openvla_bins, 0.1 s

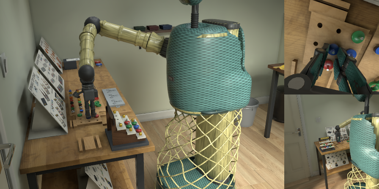R -286 103 1616, 2 93 35, -27 -34 90, 22. Base. Camera 711, -3 -93 -36

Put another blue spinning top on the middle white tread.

128 128 128 128 128 128 0 128 128 128
